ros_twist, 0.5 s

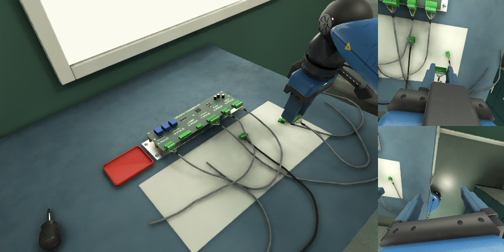R 644 -104 175, 1 0 -100, 52 -86 0, 94. L 520 133 66, 22 3 -97, 14 -99 0, 30. Camera 206 530 459, 69 -29 -67, -46 -88 -9

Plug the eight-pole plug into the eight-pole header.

right_twist: {linear: {x: 0.000, y: 0.000, z: 0.000}, angular: {x: 0.00, y: 0.00, z: 0.00}}
right_gripper: {position: 0.094}
left_twist: {linear: {x: 0.050, y: 0.183, z: 0.028}, angular: {x: 0.01, y: -0.01, z: 0.03}}
left_gripper: {position: 0.000}
